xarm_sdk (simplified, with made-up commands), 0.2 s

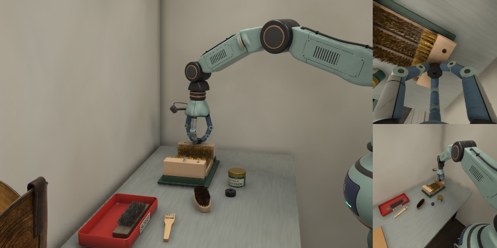R 584 -328 99, 0 0 -100, -12 -99 0, 27, tips 0 -21 146, 19 10 146, -19 11 146. Base. Camera 357 1185 529, 17 -96 -24, -98 -18 1
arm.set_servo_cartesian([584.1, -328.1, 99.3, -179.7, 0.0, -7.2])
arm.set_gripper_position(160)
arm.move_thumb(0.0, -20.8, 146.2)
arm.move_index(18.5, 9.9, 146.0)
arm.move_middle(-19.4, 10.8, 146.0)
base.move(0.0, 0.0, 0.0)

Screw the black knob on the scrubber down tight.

arm.set_servo_cartesian([583.1, -329.0, 99.3, -179.7, 0.0, -34.7])
arm.set_gripper_position(73)
arm.move_thumb(0.0, -10.9, 142.2)
arm.move_index(4.1, 5.5, 140.0)
arm.move_middle(-7.6, 2.6, 140.0)
base.move(0.0, 0.1, 0.0)
